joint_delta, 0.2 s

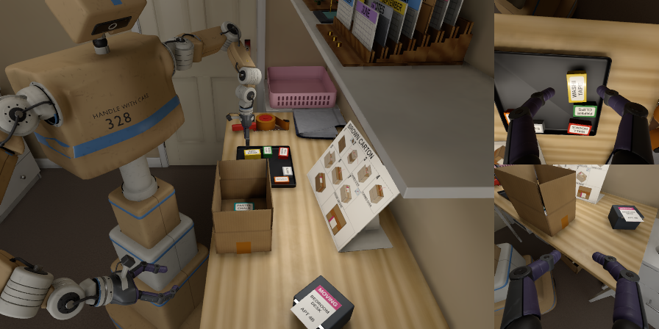R joints 25 54 -33 85 -54 20 119, 415 -247 169, 30 81 -50, 94 -35 0, 50, tips 0 -33 146, 0 33 146. L joints 73 96 -114 121 -53 -18 57, 154 494 98, 0 0 -100, -63 78 0, 67, tips 0 41 146, 0 -43 147. Torso joints 618. Base. Camera 854 -513 872, -46 66 -60, 83 56 -2

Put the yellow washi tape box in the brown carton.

R500500500500500500500499t500499500i500500500 L486487484485532495491497t500503500i500504500
